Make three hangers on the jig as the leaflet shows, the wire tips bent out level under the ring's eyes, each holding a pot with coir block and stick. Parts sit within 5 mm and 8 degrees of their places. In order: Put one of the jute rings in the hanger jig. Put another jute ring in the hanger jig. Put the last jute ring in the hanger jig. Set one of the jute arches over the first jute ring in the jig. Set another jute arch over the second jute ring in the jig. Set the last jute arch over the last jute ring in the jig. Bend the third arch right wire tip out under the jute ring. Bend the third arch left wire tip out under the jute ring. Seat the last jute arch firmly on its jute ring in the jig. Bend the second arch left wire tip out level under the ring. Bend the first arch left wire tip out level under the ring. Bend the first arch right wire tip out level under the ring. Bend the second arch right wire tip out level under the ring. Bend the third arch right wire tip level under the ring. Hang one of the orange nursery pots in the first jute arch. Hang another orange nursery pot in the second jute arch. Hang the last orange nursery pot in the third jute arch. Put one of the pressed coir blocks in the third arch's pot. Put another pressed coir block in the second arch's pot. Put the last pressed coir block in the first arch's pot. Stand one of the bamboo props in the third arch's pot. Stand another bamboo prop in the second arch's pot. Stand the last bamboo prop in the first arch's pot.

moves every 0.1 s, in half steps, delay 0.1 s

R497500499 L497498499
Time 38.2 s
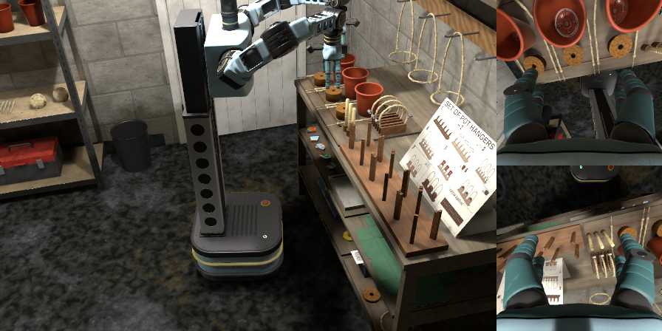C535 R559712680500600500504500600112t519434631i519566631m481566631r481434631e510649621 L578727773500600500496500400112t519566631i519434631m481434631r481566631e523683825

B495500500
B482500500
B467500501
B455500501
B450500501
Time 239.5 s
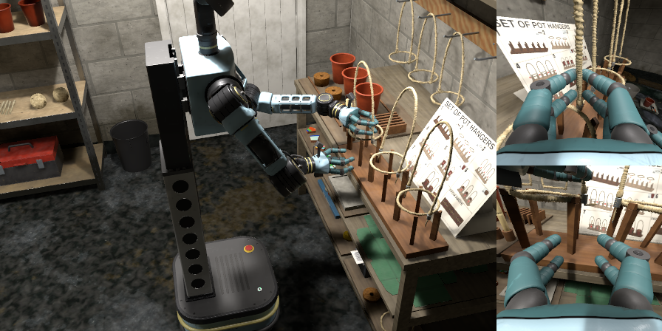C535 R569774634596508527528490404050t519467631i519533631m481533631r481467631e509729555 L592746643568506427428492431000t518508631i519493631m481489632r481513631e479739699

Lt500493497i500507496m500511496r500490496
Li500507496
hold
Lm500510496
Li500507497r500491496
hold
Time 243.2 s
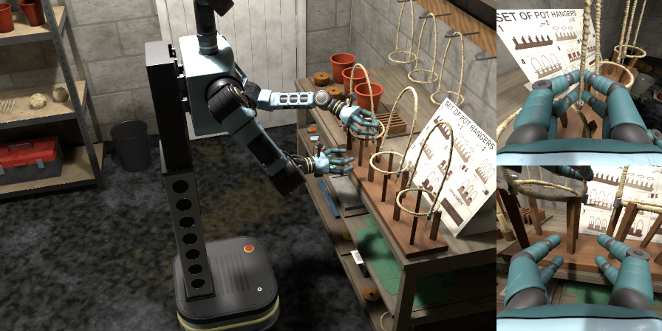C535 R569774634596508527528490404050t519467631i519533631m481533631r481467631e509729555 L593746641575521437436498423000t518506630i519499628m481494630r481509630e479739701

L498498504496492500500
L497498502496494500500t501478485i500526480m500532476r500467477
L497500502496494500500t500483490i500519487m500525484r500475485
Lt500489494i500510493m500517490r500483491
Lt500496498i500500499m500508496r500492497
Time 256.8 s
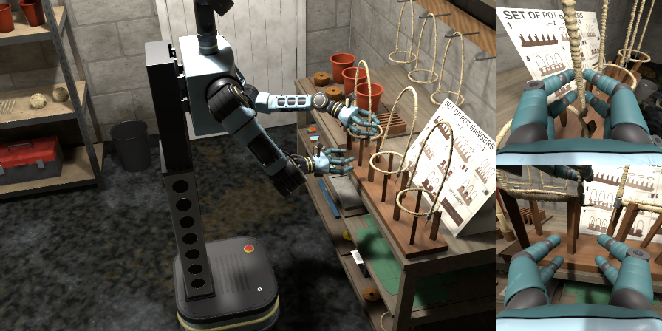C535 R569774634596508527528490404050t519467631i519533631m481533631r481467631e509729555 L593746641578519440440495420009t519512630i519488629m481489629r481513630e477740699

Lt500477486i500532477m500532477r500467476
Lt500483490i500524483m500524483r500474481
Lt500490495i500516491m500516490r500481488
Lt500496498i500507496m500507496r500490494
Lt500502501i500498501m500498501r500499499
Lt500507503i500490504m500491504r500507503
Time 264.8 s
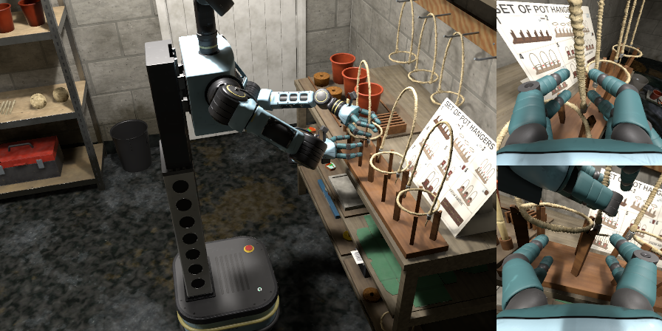C535 R576765644596509526527473408085t519449631i519551631m481551631r481449631e526716568 L592746642572523434434493426024t519520631i519480631m481480631r481520631e480739702

R529498506 L494498501500510504500i500501500m500501500r500499500
R529498506 L495500503500508504500t500499500r500499500
R529498506 L495500503502508503500i500501500
R526498505 L495500503502508503500t500499500i500501500m500501500r500499500
R526498505 L494500501502510503500r500499500
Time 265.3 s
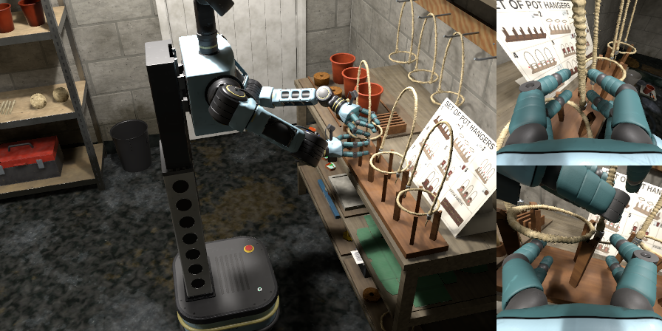C535 R582765645596508526527473408085t519449631i519551631m481551631r481449631e527715569 L591747642567525430429492430021t519519631i519481631m481481631r481519631e481737704

R526500505 L496498500500510504500
R524498505 L496498500500510504500
R515498503 L497498502500510504500
L495500503502510503500
L495500503502510503500
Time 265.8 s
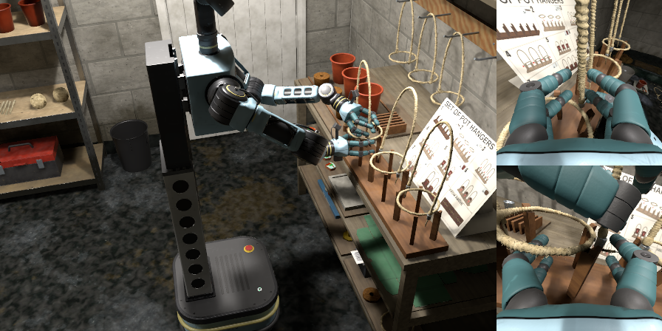C535 R587765646596509526527473408085t519449631i519551631m481551631r481449631e527714571 L591747643561528425425490435020t519518631i519482631m481482631r481518631e483736705

L494498501502510503500
L494498501500508504500
L494500501500508504500
hold
hold
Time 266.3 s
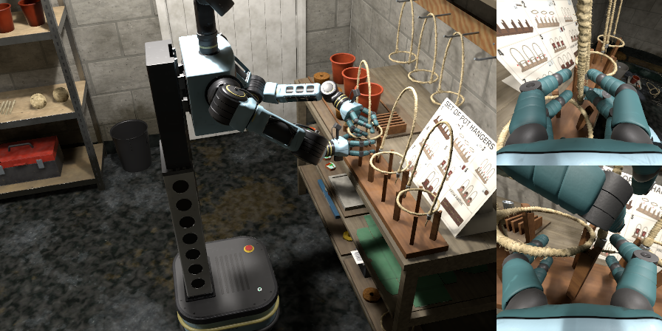C535 R587765646596509526527473408085t519449631i519551631m481551631r481449631e527714571 L590747643555530422421488440020t519518631i519482631m481482631r481518631e485735706

L498498501
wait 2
Lt500496500i500504500m500504500r500495500
hold
Lt500496500i500504500m500504500r500495500
Lt500496500i500504500m500504500r500495500
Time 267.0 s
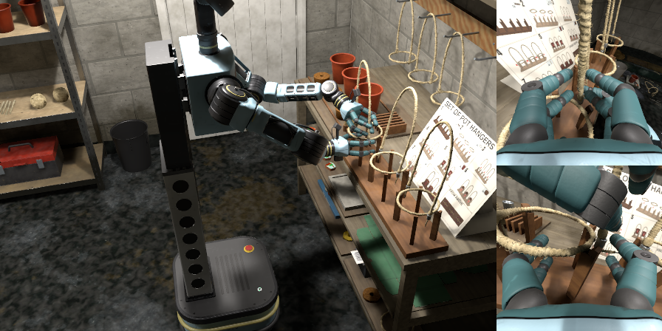C535 R587765646596509526527473408085t519449631i519551631m481551631r481449631e527714571 L590747643554530422421488440015t519515631i519484631m481484631r481515631e486734706

Lt500496500i500504500m500504500r500495500
Lt500496500i500504500m500504500r500494499
Lt500495500i500504500m500504500r500494499
Lt500495500i500504500m500504500r500495500
Lt500495500i500504500m500504500r500501500
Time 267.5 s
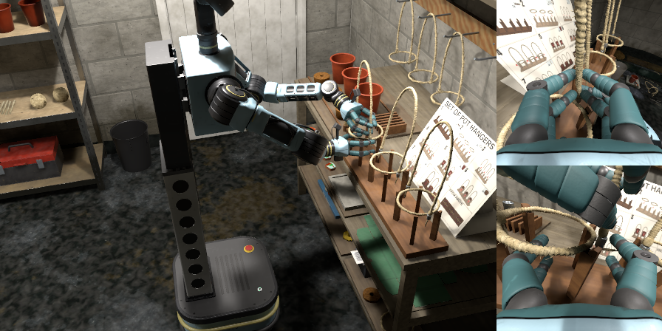C535 R587765646596509526527473408085t519449631i519551631m481551631r481449631e527714571 L590747643554530422421488440003t519509631i519490631m481489631r481509631e486734706

Li500504500m500499500r500501500
R498500501 Lt500498499i500503499m500504498r500495498
R498504501503500501500 Lt500488493i500518490m500520490r500479489
R498506501506500503500 Lt500481488i500528481m500529482r500470481
R498508501509500504500 Lt500483490i500525483r500473483
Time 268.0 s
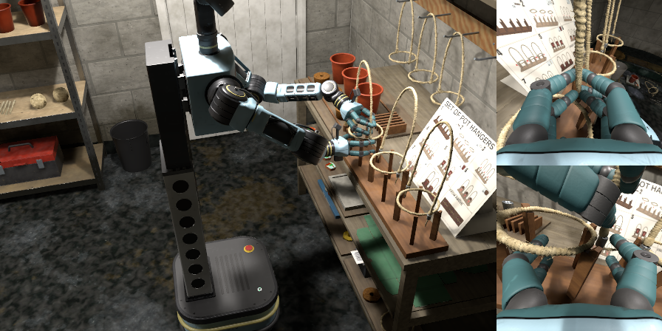C535 R587765646596509526528474408085t519449631i519551631m481551631r481449631e527714571 L590747643554530422421488440000t519504630i519494630m481492630r481506630e486734706

R498508501511502503500 L497498499t500482489i500526482m500529481r500473482
R497508499511502503500 L499498498500500500500t500481488i500527480m500532478r500471479
R499510498511502503500 Lt500479485i500530476m500535473r500468475
R499512498512500505500 L498494501m500534474
R499514498515500505500 Lt499479486
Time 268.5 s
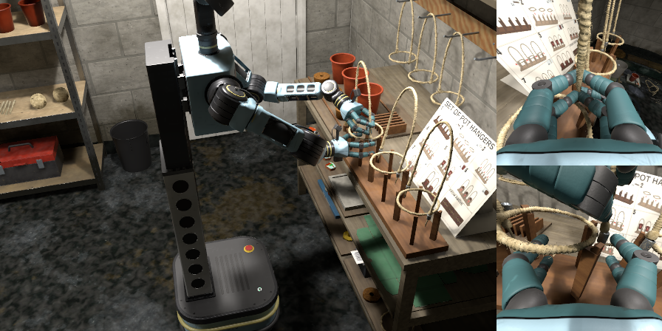C535 R587766646596508526527480406086t519449631i519551631m481551631r481449631e527716572 L590747643554532422421489440000t519502629i519498628m481494629r481503629e486734706

R497514499515500505500 L498492501i500529477
R497514502515502505500
R495516503512502505500 L497494499r500468474
R496516505512502505500
R494514506512500505500i500497501
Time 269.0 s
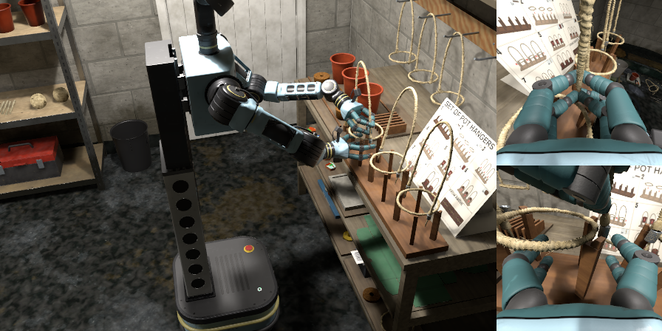C535 R588768647596508526527488404088t519449631i519553631m481551631r481449631e526717572 L590747643554533422421489440000t518502628i519498628m481494629r481503629e486734707

R494512506512500505500i500495501 L499494498
Ri500493502
Ri500492502
Ri500490502 L498494497
Ri500489501 Lt500481487i500528478r500468475
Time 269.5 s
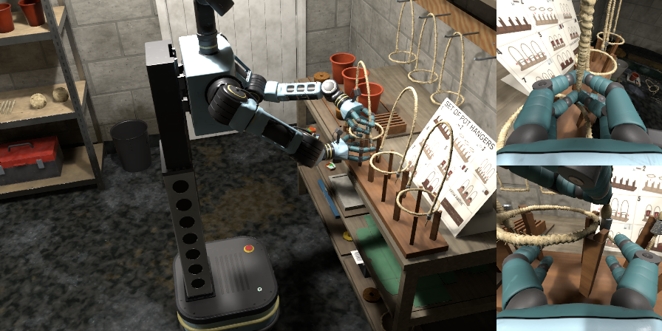C535 R588770647596509526527493404091t519449631i519556631m481551631r481449631e525718573 L590747643554532422421489440000t518501628i519498628m481494629r481502628e486734707

Ri500488501
Ri500488501
Ri500488501
Ri500487501
R494504506503500501500
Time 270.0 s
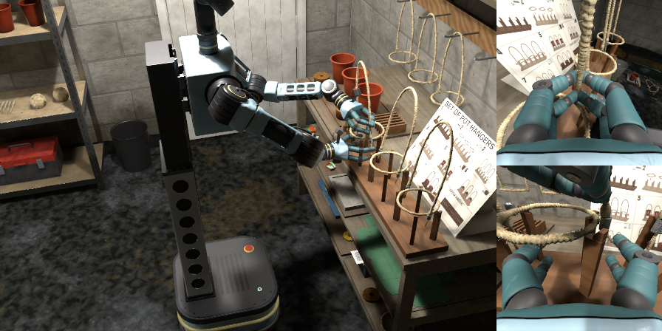C535 R588770647596509526527494404089t519449631i519554631m481551631r481449631e525718573 L590747643554532422421489440000t519501628i519498628m481494629r481502628e486734707

R494506510505500501500i500487501
R495508515506500503500i500486501
R496510516506500503500 L499496494
R494508517506500503500i500485501
R494506517508500502500
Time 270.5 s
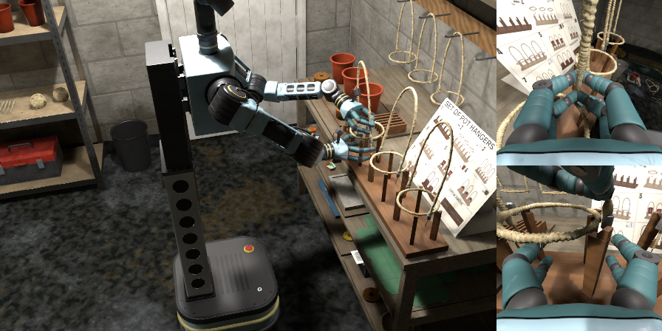C535 R588770649596509526526496404088t519449631i519554631m481551631r481449631e524719575 L590747643554533422421489440000t519501628i519498628m481493629r481502628e486734707

R493504516i500484501 L498498492
R492504514
R493502511i500483501
hold
Ri500482501
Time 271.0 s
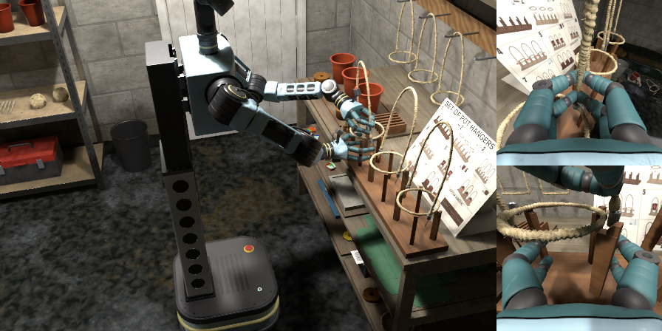C535 R588771651596508526526499403088t519449631i519554630m481551631r481449631e524720577 L590747643554533423421489440000t519501628i519498628m481492629r481501628e486734707

hold
Ri500481501
hold
Ri500480501
R494500501
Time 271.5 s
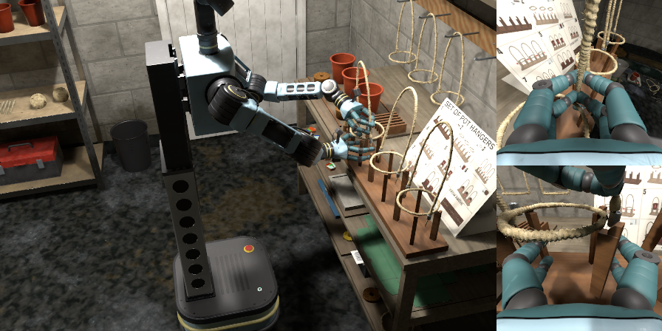C535 R588771651596508526526500403088t519449631i519554631m481551631r481449631e524720577 L590747643554533423421489440000t519501628i519498628m481492629r481501628e486734707

R494500497i500479501 L499498494
R494500494i500479501 L497498495
R490500492 L498498497
R482500490i500481501
R472500488 L498498497
